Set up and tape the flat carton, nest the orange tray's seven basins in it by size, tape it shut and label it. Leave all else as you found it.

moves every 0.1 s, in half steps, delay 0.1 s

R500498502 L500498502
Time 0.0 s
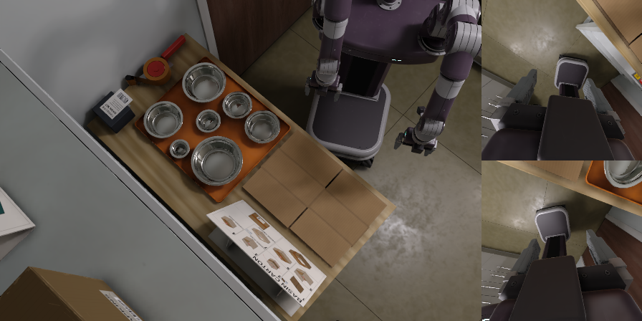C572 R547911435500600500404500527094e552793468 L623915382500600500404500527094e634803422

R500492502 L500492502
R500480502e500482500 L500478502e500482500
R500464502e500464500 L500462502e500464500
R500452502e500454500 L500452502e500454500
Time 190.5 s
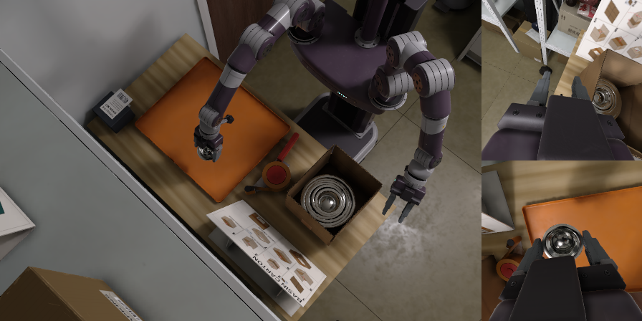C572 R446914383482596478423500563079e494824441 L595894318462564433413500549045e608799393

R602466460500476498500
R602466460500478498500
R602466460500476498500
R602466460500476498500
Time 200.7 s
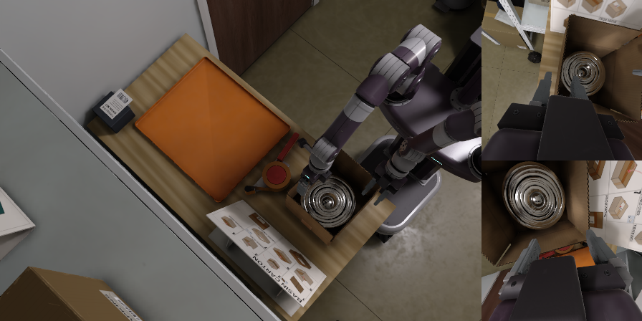C572 R532895348487598483430479432094e582806401 L580896334456579457430500571040e637789359

R500538504500498500500 L474554472500498500500
R496546506 L468562466
R496540506 L472554470
R498536508 L476548473
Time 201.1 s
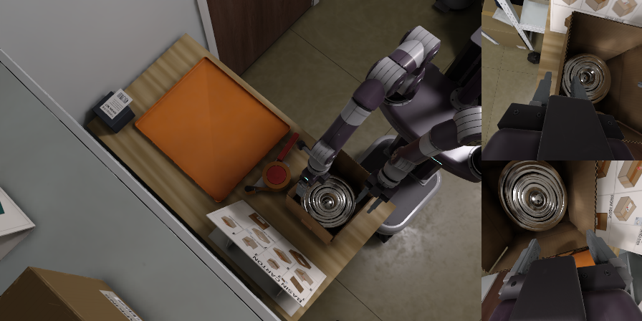C572 R531904349488598483430480431094e580810399 L573907328457579456429501571040e626798356

R498530508 L479542477
R500518506 L487526485
hold
hold
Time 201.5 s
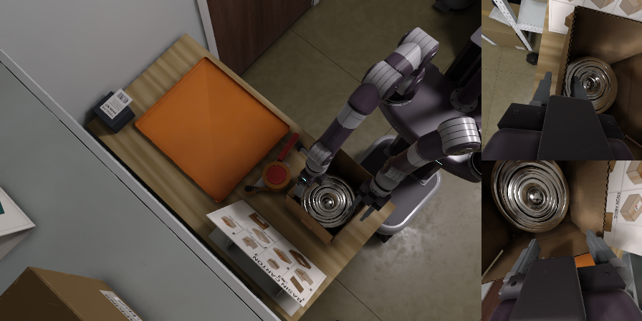C572 R530908350488598483430479431094e578812398 L570914324457579456429500571040e621804353

hold
hold
hold
R504498498 L502498500
hold
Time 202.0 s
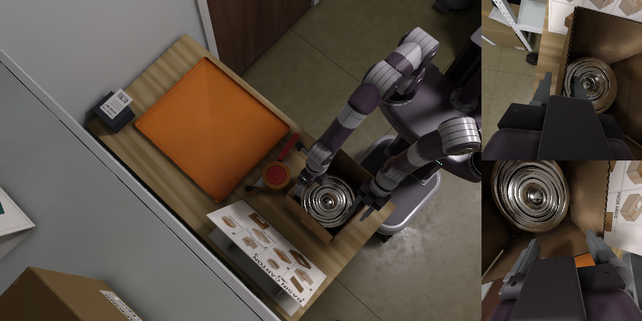C572 R530908350488598483430479432094e578812398 L570913324457579456429500571040e621804353

L504498500
hold
hold
L502498500500500500460
hold
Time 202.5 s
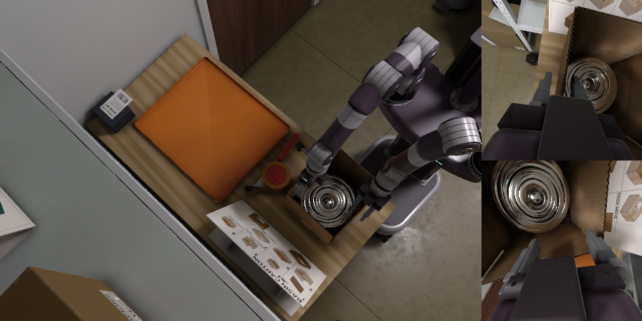C572 R530908350488598483430479431094e578812398 L570913324457579456429500571040e621804353

hold
hold
R500498502 L502498500502500502500
R491498512 L504498496506500506500
